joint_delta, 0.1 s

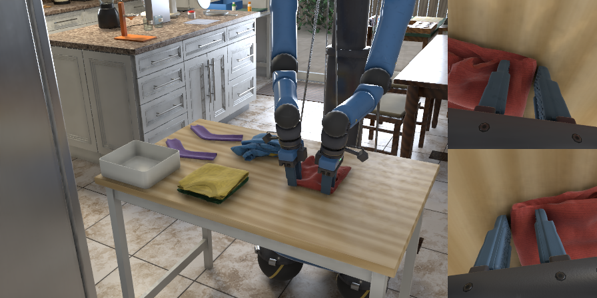R joints -23 34 50 8 -89 -65, 557 20 799, -12 9 -99, -99 4 12, 31. L joints -7 27 62 6 -96 -84, 562 131 799, -13 -8 -99, 99 -4 -13, 31. Torso joints 701. Base. Camera 1814 457 1505, -80 -44 -41, -47 88 -3

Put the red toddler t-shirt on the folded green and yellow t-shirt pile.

R500500498500501500493 L500500498500501500494
